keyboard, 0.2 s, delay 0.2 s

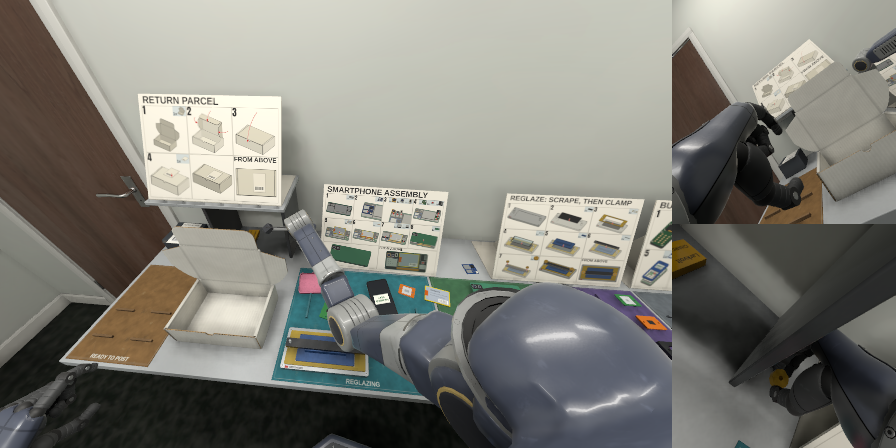R -129 620 608, -1 100 2, -6 -2 100, 16, tips 15 29 124, 24 61 126, 6 60 125, -10 42 56, -22 42 51. L -440 490 119, 12 57 81, -8 82 -57, 42, tips 15 -8 118, 15 -86 119, 7 -44 74, -10 -40 66, -21 -39 60. Base. Head -30 40. Camera 663, 0 65 76, 100 0 0

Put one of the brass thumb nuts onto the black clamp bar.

R> d1 r10 s13 q1 x15
